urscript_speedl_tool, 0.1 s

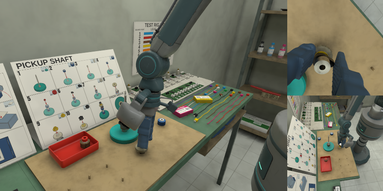R 22 386 486, -5 99 -14, -29 -15 -95, 33. Base. Camera 1248, 3 41 91, 100 -6 0

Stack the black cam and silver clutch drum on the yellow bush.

speedl(in_tool([0.000, 0.000, 0.000, 0.00, 0.00, 0.00]), a=5)
rq_move(133)
set_base([0.000, 0.000, 0.00])
